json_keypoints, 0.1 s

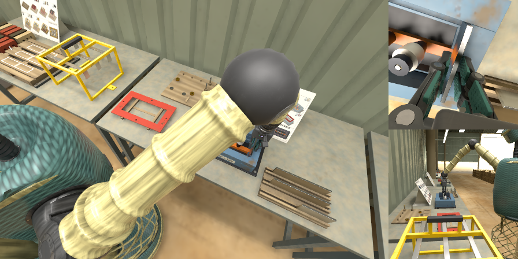R 798 -267 97, 0 0 -100, 42 -91 0, 18. Base. Camera 249 -404 863, 39 42 -82, 78 -62 5
{"arm": {"points": [798.1, -266.7, 216.8, 789.8, -250.0, 96.8, 805.9, -284.3, 96.9]}, "base": [0.0, 0.0, 0.000]}

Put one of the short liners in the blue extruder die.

{"arm": {"points": [798.3, -267.0, 221.5, 790.0, -250.2, 101.4, 806.1, -284.7, 101.5]}}
